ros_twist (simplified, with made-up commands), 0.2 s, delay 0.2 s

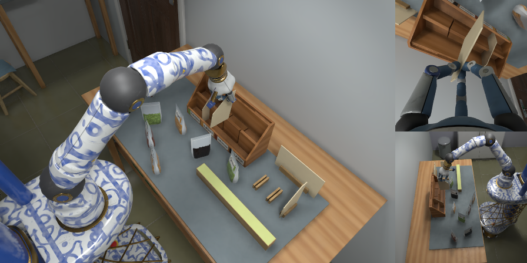R 658 -33 290, 37 2 -93, 11 99 6, 0, tips 0 -9 146, 6 4 146, -4 3 146. Base. Camera 65 -529 1078, 41 45 -79, 74 -67 0

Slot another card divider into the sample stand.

twist: {linear: {x: -0.002, y: 0.044, z: -0.074}, angular: {x: -0.11, y: -0.08, z: 0.07}}
gripper: {position: 0.027}
thumb: {thumb_x: 0.000, thumb_y: 0.000, thumb_z: 0.000}
index: {index_x: 0.000, index_y: 0.000, index_z: 0.000}
middle: {middle_x: 0.000, middle_y: 0.000, middle_z: 0.000}
cmd_vel: {linear: {x: 0.000, y: 0.000}, angular: {z: 0.00}}
